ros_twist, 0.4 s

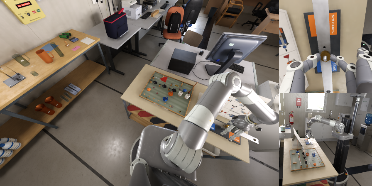R 382 -515 95, 0 1 -100, -92 39 1, 25, tips 0 -26 175, 30 107 171, 0 22 177, -30 95 176. Base. Camera 8 174 923, 52 14 -85, 25 -97 0

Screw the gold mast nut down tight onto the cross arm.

twist: {linear: {x: 0.002, y: 0.000, z: 0.001}, angular: {x: 0.00, y: 0.00, z: -0.14}}
gripper: {position: 0.010}
thumb: {thumb_x: 0.000, thumb_y: 0.000, thumb_z: 0.000}
index: {index_x: 0.000, index_y: 0.000, index_z: 0.000}
middle: {middle_x: 0.000, middle_y: 0.000, middle_z: 0.000}
ring: {ring_x: 0.000, ring_y: 0.000, ring_z: 0.000}
cmd_vel: {linear: {x: 0.000, y: 0.000}, angular: {z: 0.000}}
